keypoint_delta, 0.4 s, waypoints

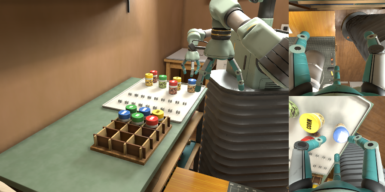R 305 455 1539, -1 100 0, 84 1 -54, 64, tips 0 -40 147, 35 20 146, -34 20 146. L 239 266 777, 0 100 0, -8 0 100, 142, tips 0 82 147, 71 -41 147, -71 -41 147. Base. Camera 594, 0 37 93, 100 0 0

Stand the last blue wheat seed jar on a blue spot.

R514524507502500502502499502t500500500i500500500m499500500 L498500500 B500500500
